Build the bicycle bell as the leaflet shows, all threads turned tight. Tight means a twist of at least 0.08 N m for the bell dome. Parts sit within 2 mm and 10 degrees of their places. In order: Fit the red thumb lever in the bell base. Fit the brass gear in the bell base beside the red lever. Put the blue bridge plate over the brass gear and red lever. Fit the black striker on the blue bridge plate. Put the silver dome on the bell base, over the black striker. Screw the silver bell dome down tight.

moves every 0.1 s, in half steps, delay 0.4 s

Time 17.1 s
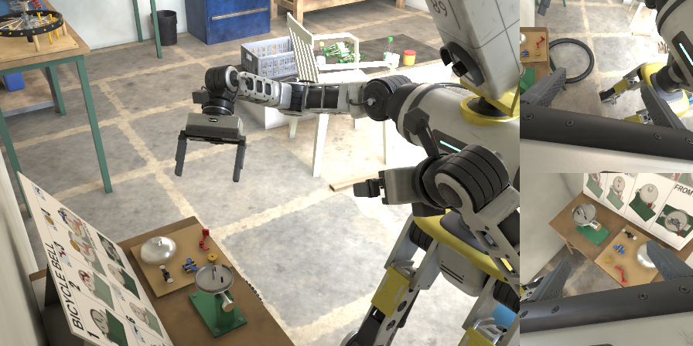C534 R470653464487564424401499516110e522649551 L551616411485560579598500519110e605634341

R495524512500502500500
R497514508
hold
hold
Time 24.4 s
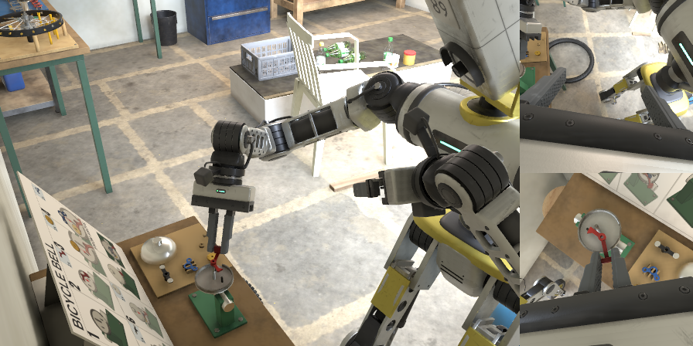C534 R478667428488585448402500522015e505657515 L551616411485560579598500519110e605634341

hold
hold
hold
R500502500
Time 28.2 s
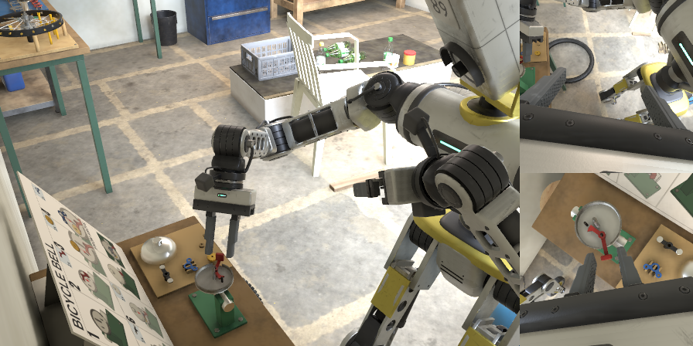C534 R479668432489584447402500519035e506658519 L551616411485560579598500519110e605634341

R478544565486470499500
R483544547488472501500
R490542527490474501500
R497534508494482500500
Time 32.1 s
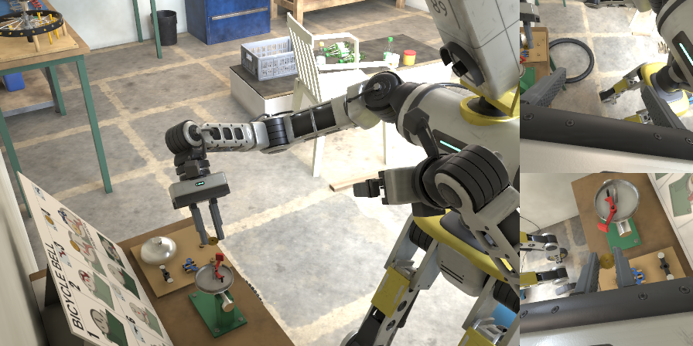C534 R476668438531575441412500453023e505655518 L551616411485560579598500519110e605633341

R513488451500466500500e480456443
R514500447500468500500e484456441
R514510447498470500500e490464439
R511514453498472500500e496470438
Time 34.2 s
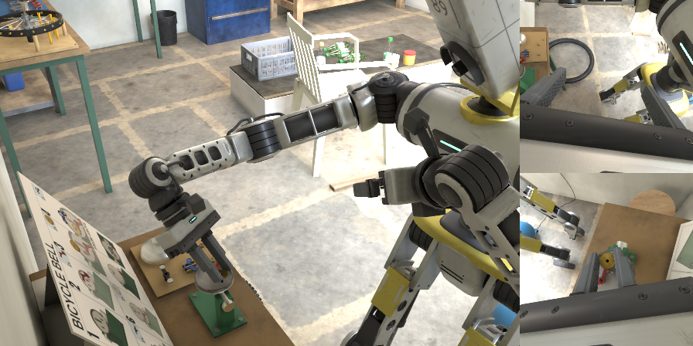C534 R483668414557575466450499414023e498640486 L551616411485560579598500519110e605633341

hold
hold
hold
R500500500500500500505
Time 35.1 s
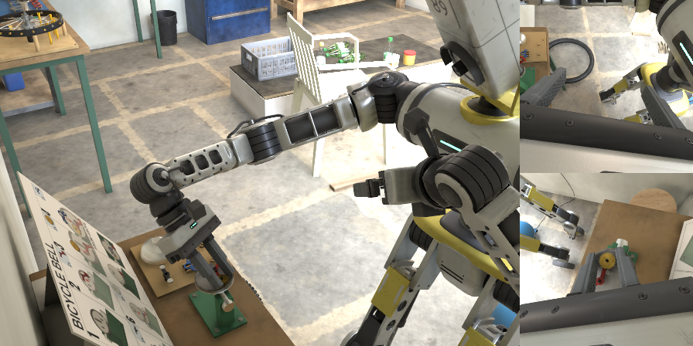C534 R483671414557575466450499414027e498641486 L551616411485560579598500519110e605633341

R496488502
R492476505500498500503
R485462515502494504500
R478458527503488508503
R475472536505480512500e490452501
R477492543507472519504e490454505
R477504543507470520500e493458512
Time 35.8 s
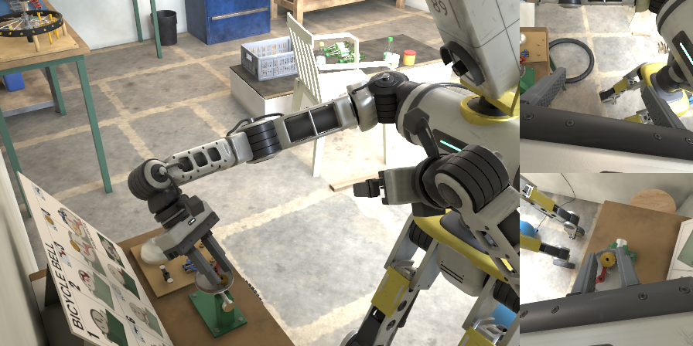C534 R481667415557575467451499413030e497638486 L551616411485560579598500519110e605633341

R479510541505468520504
R477514539505468520500
R479518537505468520503e499484516
R480524535503470522500e496488524
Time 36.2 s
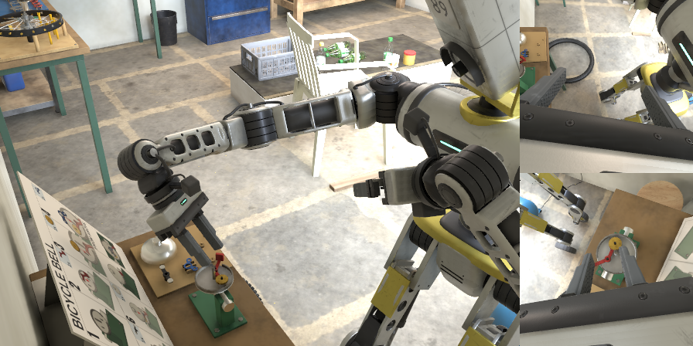C534 R476663423552583480466498406037e495628487 L551616411485560579598500519110e605634341

R480526533501470522503e496494526
R482530529499470522500e498506530
R482530529499470522503e498506532
R482532527499470520500
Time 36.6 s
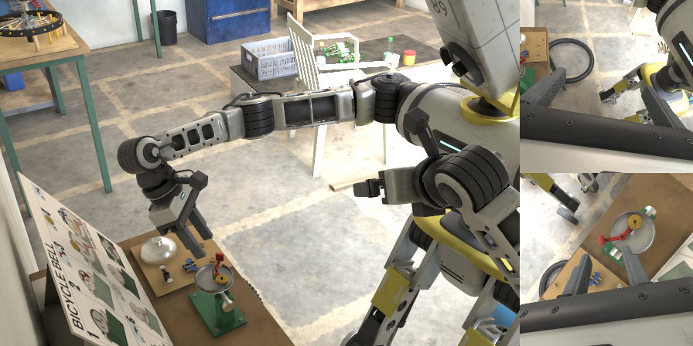C534 R471666431542591494490498400044e494625490 L551616411485560579598500519110e605633341

R482532525497470520500
R482532523497468522500
R482532523497470522504
R485534517497470520500
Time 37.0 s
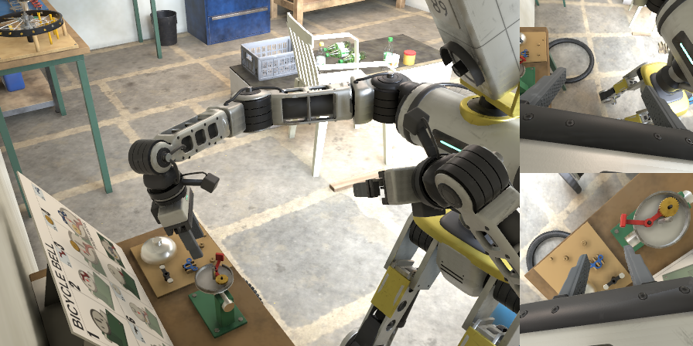C534 R467673438526596501514497401050e494626497 L551616411485560579598500519110e605634341

R489536511495472520500
R494528506495478516500
R496518502495486508500
R498508498498494504500
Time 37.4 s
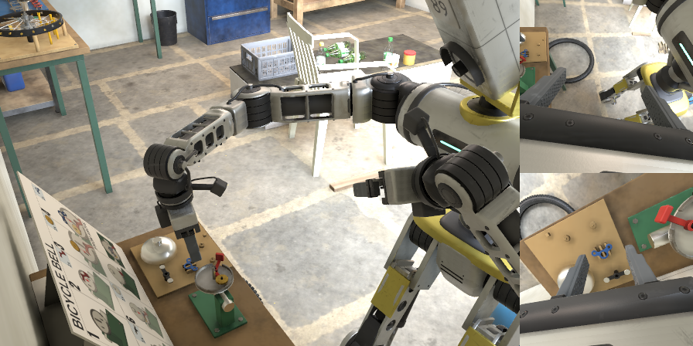C534 R463681443508600503540499409054e494628504 L551616411485560579598500519110e605633341

hold
hold
hold
R500510502
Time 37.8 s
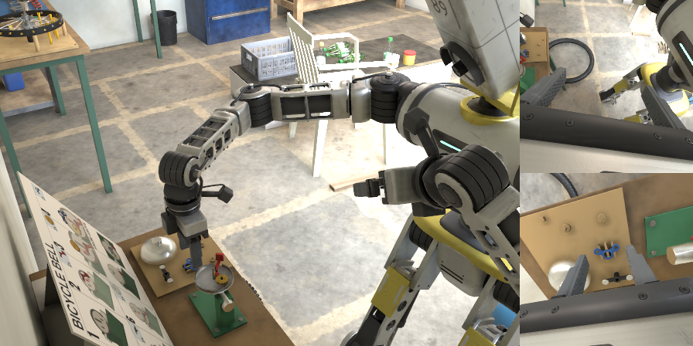C534 R462685444500600500551500414054e495630508 L551616411485560579598500519110e605633341

R500520502
R500522502
R500520500
R500514498
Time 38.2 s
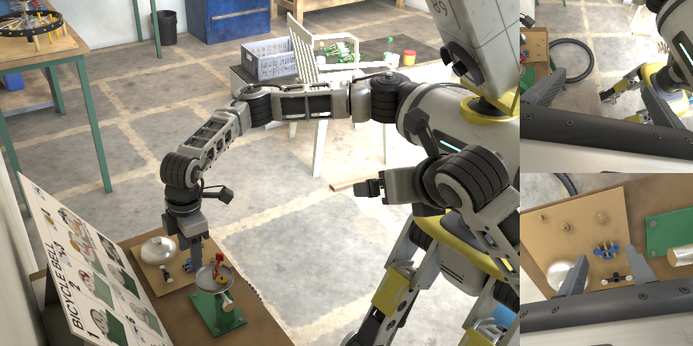C534 R462686444500600500551500414054e495630508 L551616411485560579598500519110e605633341

R500508500
hold
hold
R500500500500500500484
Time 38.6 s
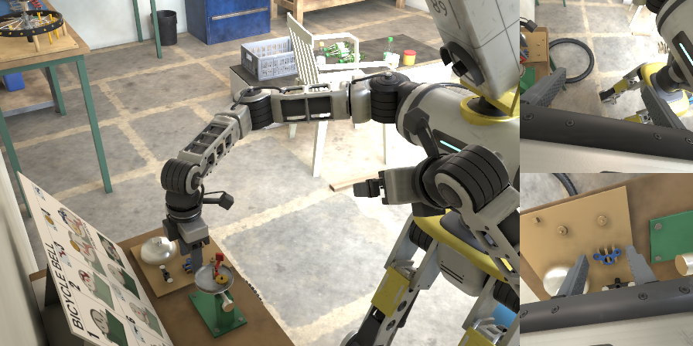C534 R462690444500600500551500414054e495632508 L551616411485560579598500519110e605633341

hold
hold
hold
R500500500500500500496
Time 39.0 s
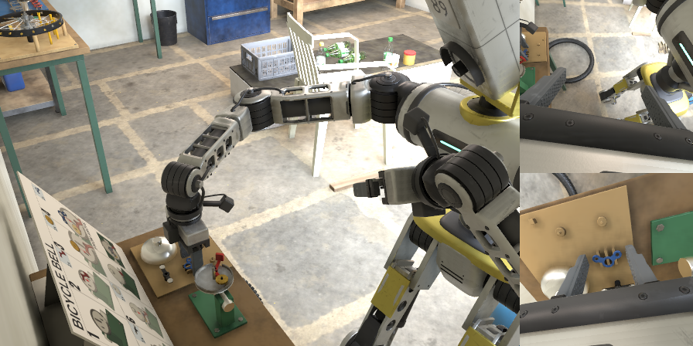C534 R462691444500600500551500414052e495632508 L551616411485560579598500519110e605633341

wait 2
R500488500
R502472498
R507450488
R514432477
R525420464
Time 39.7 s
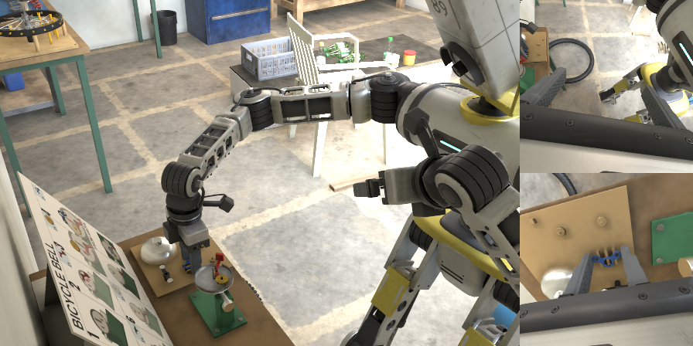C534 R462690444500600500551500414041e495632508 L551616411485560579598500519110e605633341

R531416450
R540426437
R547442429
R545472431
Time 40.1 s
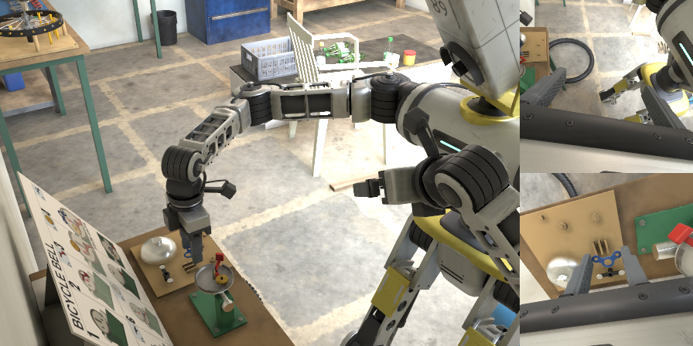C534 R465676439500600500551500414041e494626505 L551616411485560579598500519110e605633341

R540498437
R529510456
R518508473
R507504488
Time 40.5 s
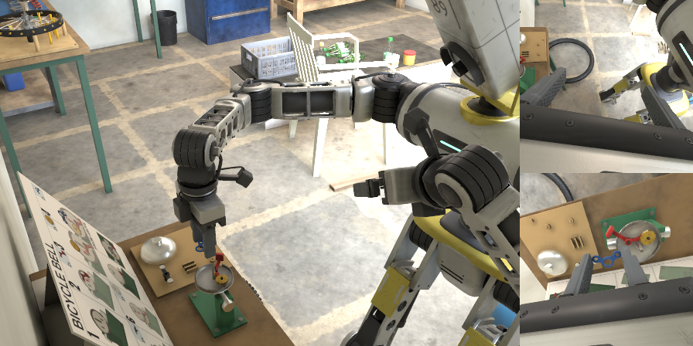C534 R475663425500600501551501414041e494621493 L551616411485560579598500519110e605633341

hold
hold
hold
R500508500
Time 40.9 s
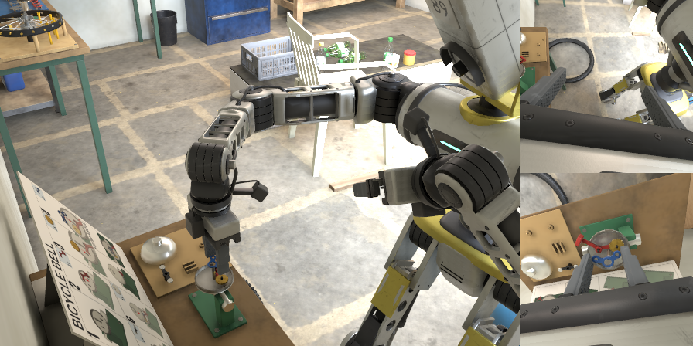C534 R479665418500600501551501414041e495622487 L551616411485560579598500519110e605633341

R502518500500500498500
R500522500
R500520500
R500514502
R500510502
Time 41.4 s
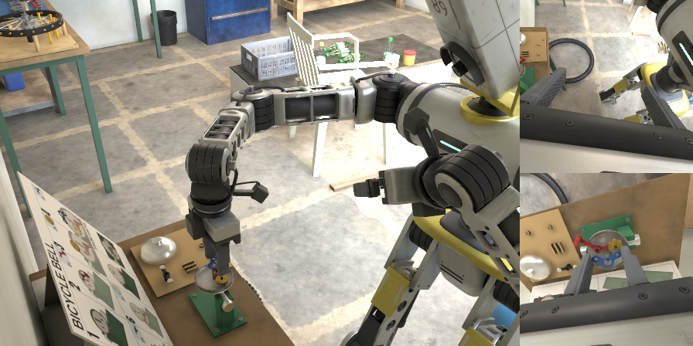C534 R479666418500600501551500414041e495623487 L551616411485560579598500519110e605633341

R500506500
R500506498
hold
hold
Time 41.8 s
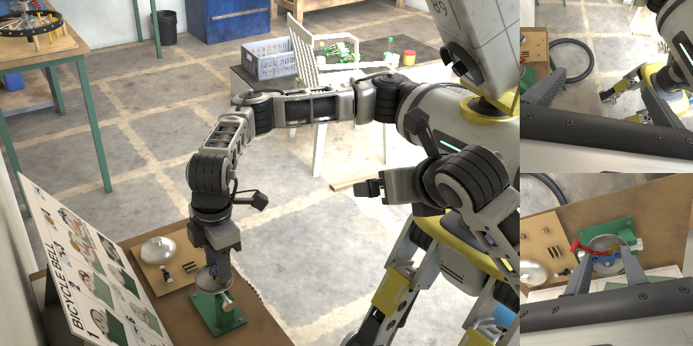C534 R479670418501600501551500414041e495624488 L551616411485560579598500519110e605633341

hold
R500500500500500500510
R500500500500500500507
hold
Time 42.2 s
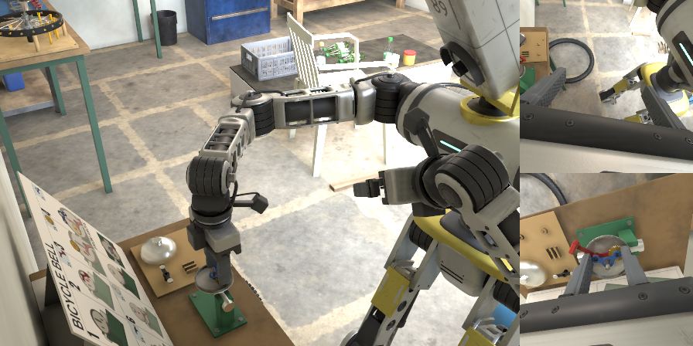C534 R479671418501600501551500414041e495625487 L551616411485560579598500519110e605633341

hold
hold
hold
R500488500
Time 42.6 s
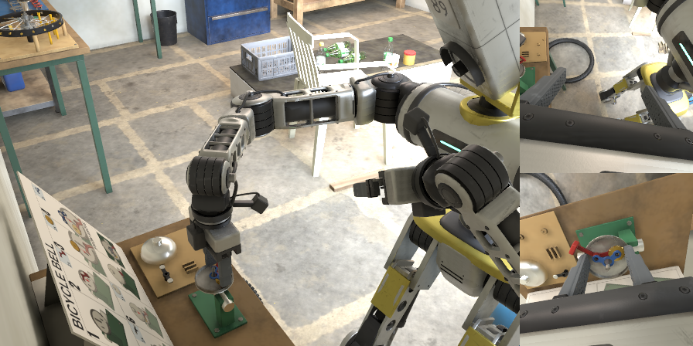C534 R479671418501600500551500414048e495625487 L551616411485560579598500519110e605633341

R498476502500502500500
R491468507500510496500
R485466515503518490496
R479476519503526486500
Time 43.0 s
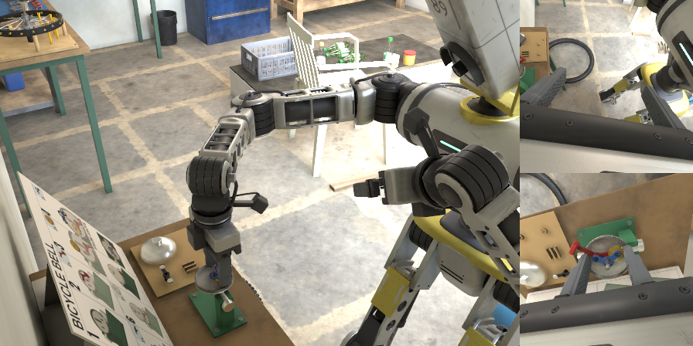C534 R479671418501600501551500414048e495624487 L551616411485560579598500519110e605633341

R475492520503532484500
R474500524503534484500
R474502524503532484496
R472504522503532484500
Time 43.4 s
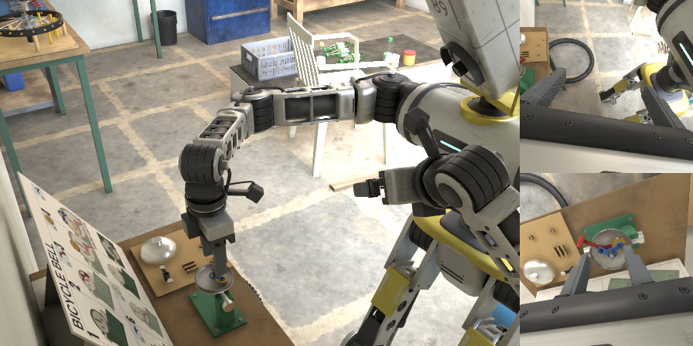C534 R477664420506600501542499409044e495622487 L551616411485560579598500519110e605633341

R475506520503534484500
R475508520501534484500
R475510520499534484497
R475512518499534484500
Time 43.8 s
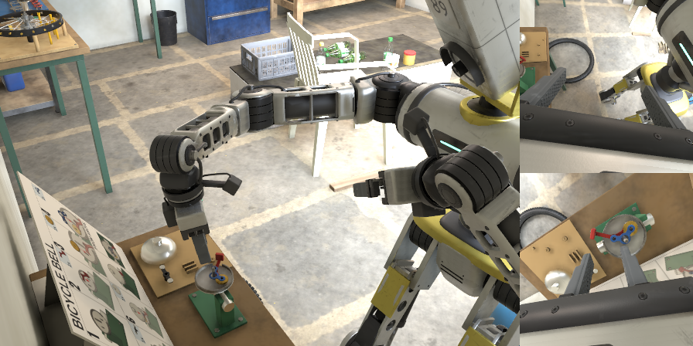C534 R471664425518598500518497402040e495622487 L551616411485560579598500519110e605633341

R475514516497532484500
R477516516495532486500
R477518516495534486497
R475518516495534486500
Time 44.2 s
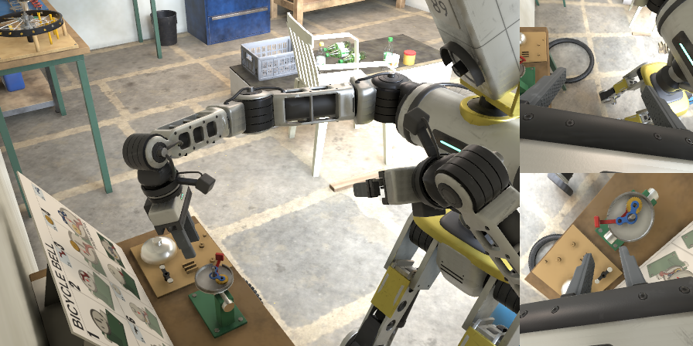C534 R465666430530595494491497400037e495623487 L551616411485560579598500519110e605633341

R475520514493532485500
R477520512493532485500
R477520512493534485500
R477522512491534485500
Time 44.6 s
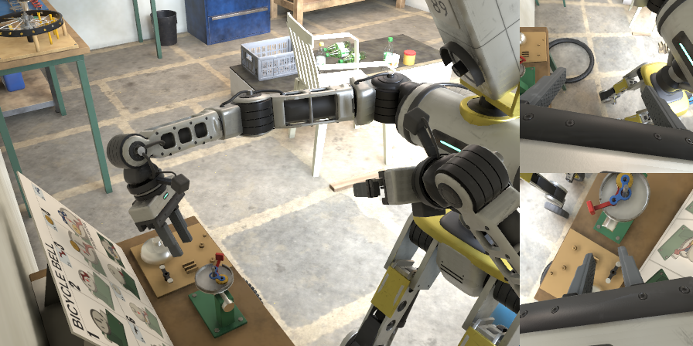C534 R460669433539591482465496406034e495626488 L551616411485560579598500519110e605633341

R477522510491532485496
R477524508491532485500
R480524507491534487500
R484524503491534487500
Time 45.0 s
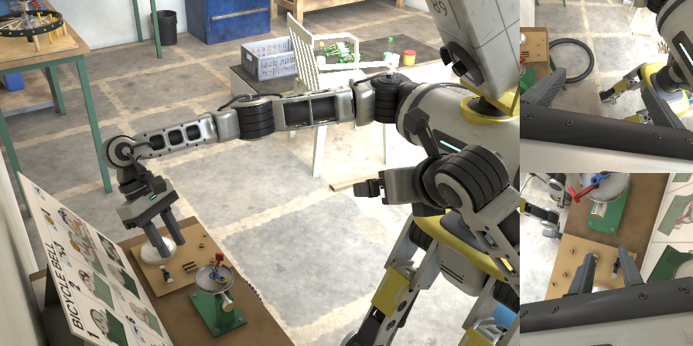C534 R454674436542583464439497420034e495629490 L551616411485560579598500519110e605633341

R490524497491530489500
R497522492492522493500
R501514492494516496500
hold
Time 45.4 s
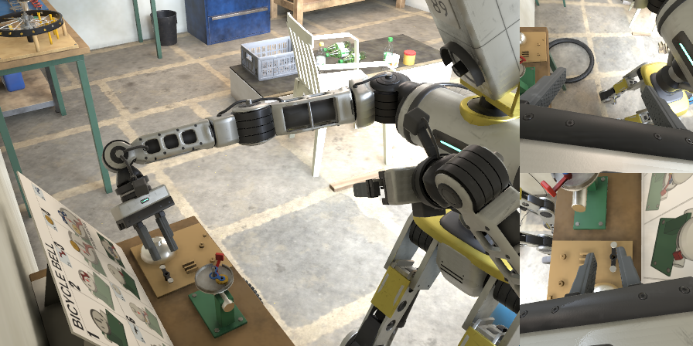C534 R450680438540576448421499439030e495633493 L551616411485560579598500519110e605633341

hold
hold
R504510494
R507520490
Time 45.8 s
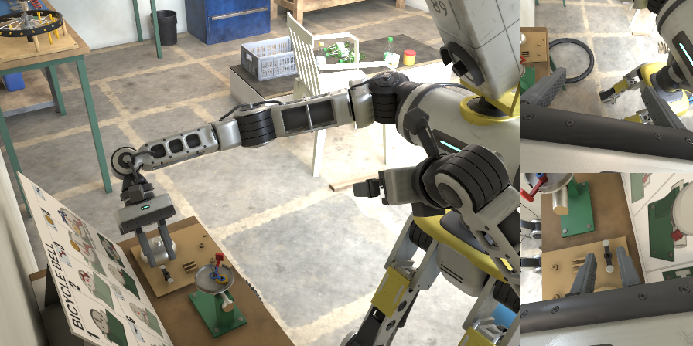C534 R450683437536572440414500449030e496638499 L551616411485560579598500519110e605633341

R507524488
R507520490
R504514494
R502508498
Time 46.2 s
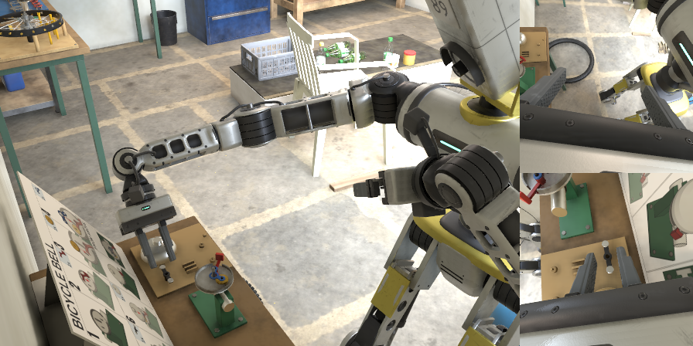C534 R450685435536572440414500449030e496639498 L551616411485560579598500519110e605633341

hold
hold
R498500500500500500480
hold
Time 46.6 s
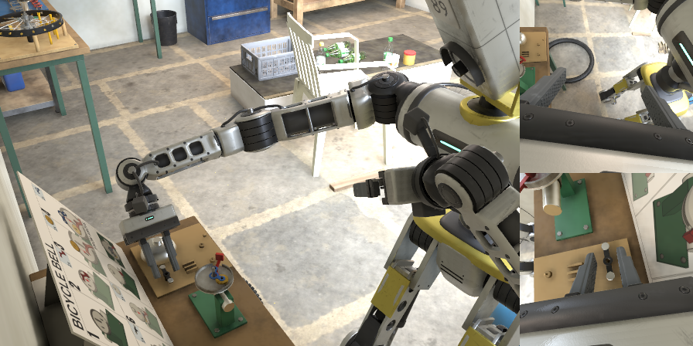C534 R451688434536572440414500449030e496640498 L551616411485560579598500519110e605633341

hold
hold
hold
hold
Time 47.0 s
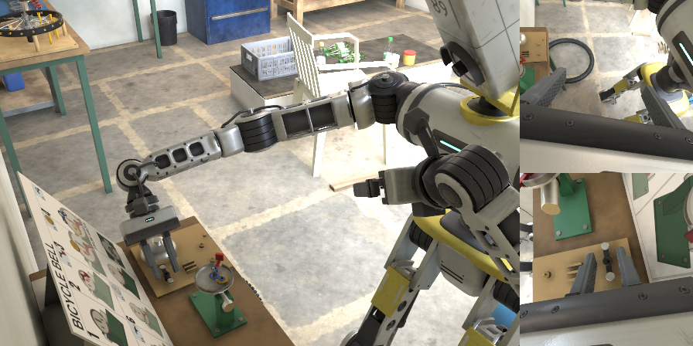C534 R451688434536572440414500449013e496640497 L551616411485560579598500519110e605633341

R500488500
R502472498
R513450493
R525432486
R538420475
R553418463
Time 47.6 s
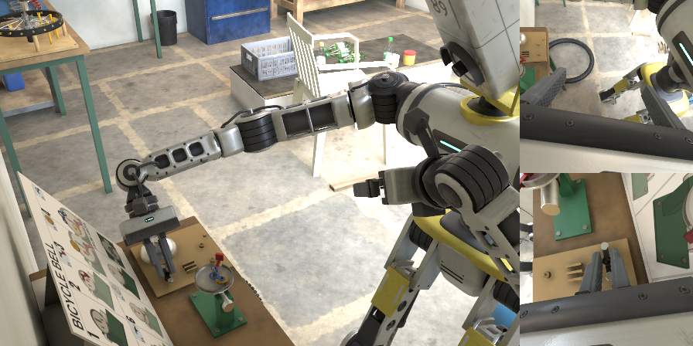C534 R451685434536572440414500449013e496639499 L551616411485560579598500519110e605633341

R565426454
R572440451
R570462451
R563484456
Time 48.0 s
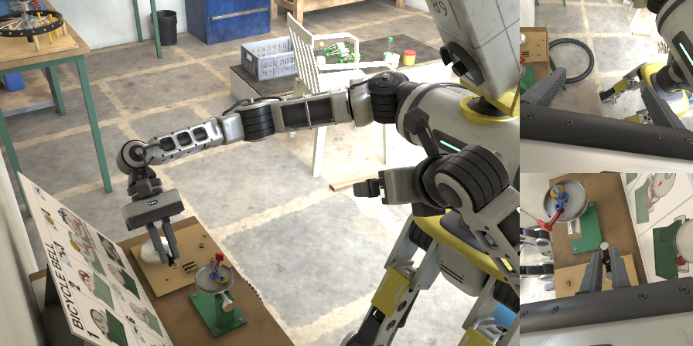C534 R458671429535572441414500449013e496636507 L551616411485560579598500519110e605634341

R546498469
R527500482
R513500491
hold
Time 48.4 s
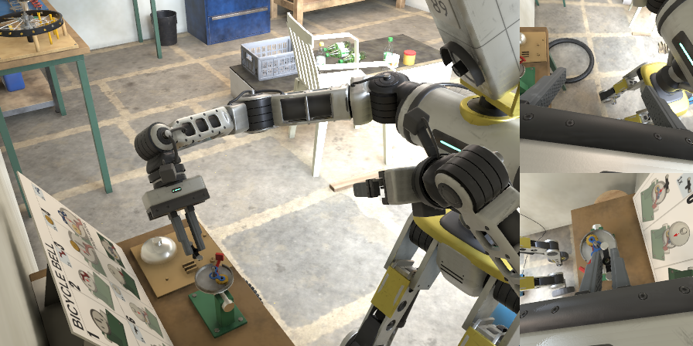C534 R473660419535572441414500449013e496635508 L551616411485560579598500519110e605634341

hold
hold
R498504500
R498508500
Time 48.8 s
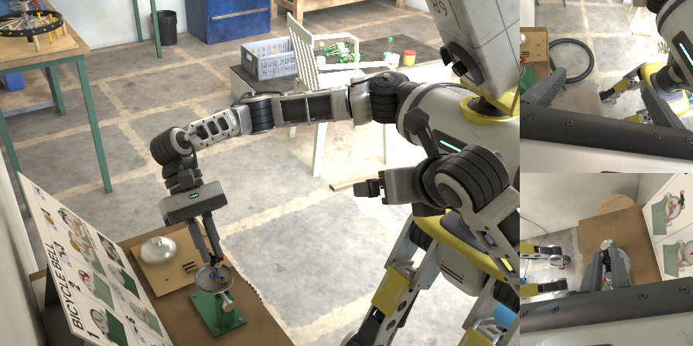C534 R479660415536572440414500449013e496635508 L551616411485560579598500519110e605633341

R498512500
R500512502
R500508500
R500502500500500502500
hold
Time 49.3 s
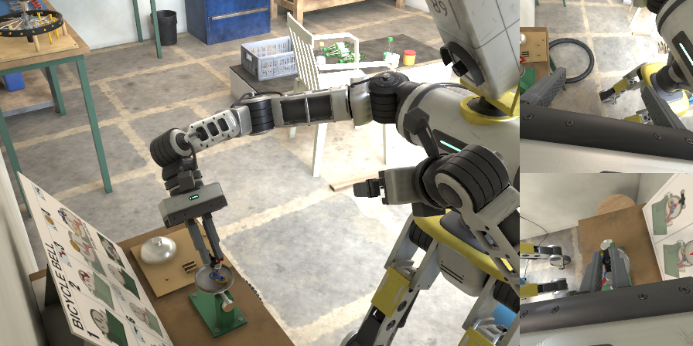C534 R478662415536572440414500449013e496636508 L551616411485560579598500519110e605633341

hold
R498510500
R498522500
R500526500
